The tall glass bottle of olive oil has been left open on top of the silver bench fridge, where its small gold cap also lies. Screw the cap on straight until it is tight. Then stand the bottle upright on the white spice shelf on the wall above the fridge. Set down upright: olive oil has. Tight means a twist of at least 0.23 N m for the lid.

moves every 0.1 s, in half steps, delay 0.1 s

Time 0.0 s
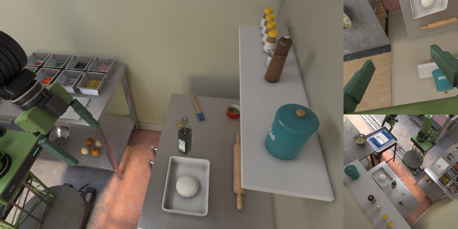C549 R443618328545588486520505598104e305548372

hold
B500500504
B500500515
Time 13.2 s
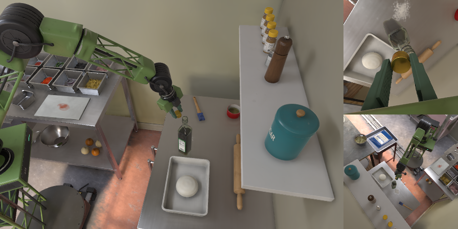C549 R499708427527596505553481583031e385586407

R500500500477422497500
R500500500481430495500
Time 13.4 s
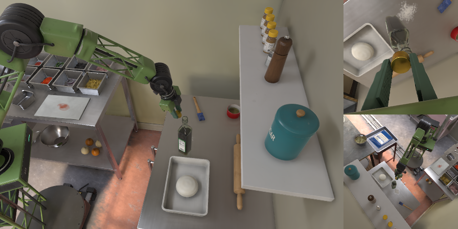C549 R499708427527596504526488596031e385586407

R500500500490460497500
R500500500
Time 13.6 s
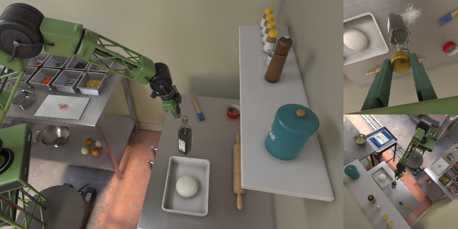C549 R499708427527596505509493599031e385586407

hold
R500500500500500500500
R503504500
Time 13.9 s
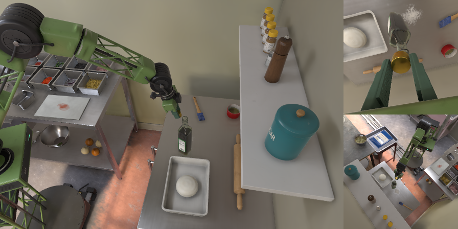C549 R499708427527596505508493599031e385586407

R513514503
R523524503
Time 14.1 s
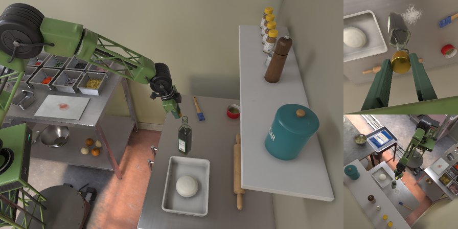C549 R500710427527596505508493599031e386587407

R526526503
R523522503
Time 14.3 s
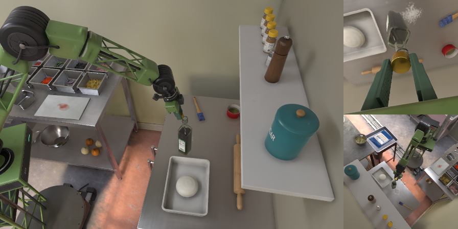C549 R503713427527596505508493599031e389590408

R518514504
R515510504
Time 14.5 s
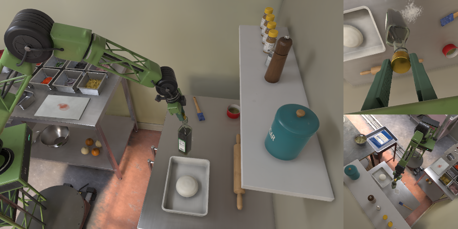C549 R505714427527596505508493599031e391592408

R509504502
R507502501499500504500
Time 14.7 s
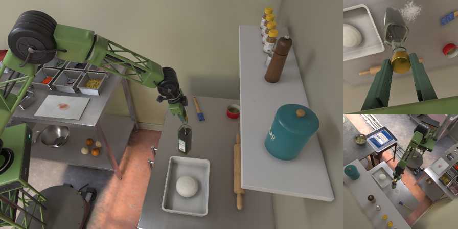C549 R506715428527596505508493599031e392593408

R506502499496500518500
R504504501494500531500
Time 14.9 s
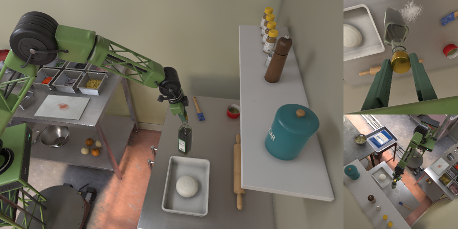C549 R506715428522597504509494599031e394595409

R502508501493500538500
R500508500494500533500
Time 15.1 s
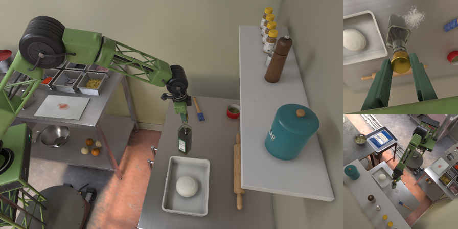C549 R507716428508600501509498600031e400600410

R500508500
R498506499499500504500
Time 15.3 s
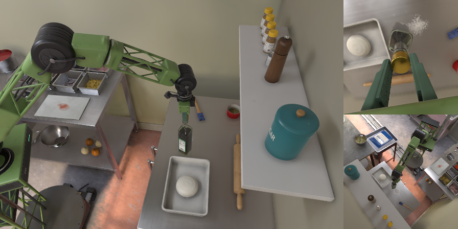C549 R507717428500600500509500600031e403604410

R497502500
hold
